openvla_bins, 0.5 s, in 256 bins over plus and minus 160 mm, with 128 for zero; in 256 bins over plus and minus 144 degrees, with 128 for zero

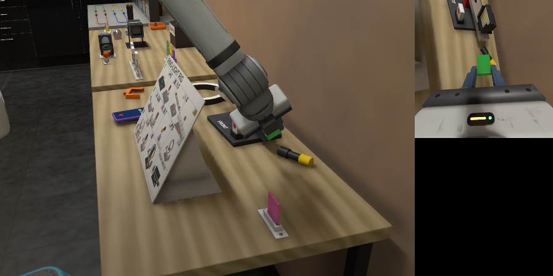R 139 -17 883, 35 36 87, 83 -54 -11, 32. Base. Camera 1220, -2 -90 -44

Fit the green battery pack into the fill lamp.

124 98 133 118 119 116 0 128 128 128
